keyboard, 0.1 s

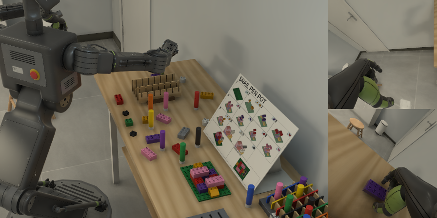R -5 1120 2078, 2 100 1, -35 0 94, 35, tips 15 13 124, 15 81 125, 6 44 74, -10 40 66, -21 39 60. L -524 960 2170, 0 100 -1, -45 -1 -89, 50, tips 15 -3 125, 15 -92 125, 7 -44 74, -10 -41 66, -21 -39 60. Base. Camera 1143, 1 54 84, 100 -2 0

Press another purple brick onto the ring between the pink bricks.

R> x8 thumb 0 3 0 index 0 -3 0
